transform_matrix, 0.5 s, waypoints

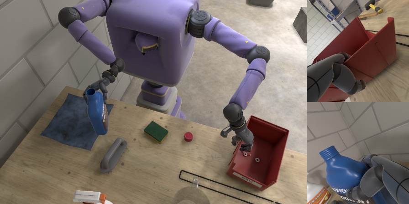R 563 -31 214, 81 46 -36, 50 -86 4, 53, tips 18 6 106, 26 75 107, 7 75 107. L 443 599 68, -1 -10 -99, -9 -99 10, 19, tips 17 -23 105, 26 -57 106, 7 -57 106. Camera 982 459 980, -54 -27 -80, -41 91 -3
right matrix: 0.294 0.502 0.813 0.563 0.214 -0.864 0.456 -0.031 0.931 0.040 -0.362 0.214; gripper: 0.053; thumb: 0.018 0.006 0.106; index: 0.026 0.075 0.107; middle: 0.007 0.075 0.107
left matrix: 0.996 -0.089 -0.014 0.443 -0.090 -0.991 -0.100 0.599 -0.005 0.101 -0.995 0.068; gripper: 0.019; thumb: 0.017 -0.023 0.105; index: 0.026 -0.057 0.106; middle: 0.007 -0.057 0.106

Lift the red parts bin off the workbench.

right matrix: 0.294 0.502 0.813 0.562 0.212 -0.864 0.457 -0.031 0.932 0.039 -0.360 0.215; gripper: 0.038; thumb: 0.021 0.045 0.097; index: 0.026 0.047 0.099; middle: 0.007 0.059 0.105
left matrix: 0.996 -0.090 -0.013 0.443 -0.091 -0.991 -0.100 0.598 -0.004 0.101 -0.995 0.058; gripper: 0.009; thumb: 0.016 -0.023 0.106; index: 0.026 -0.056 0.106; middle: 0.007 -0.056 0.106
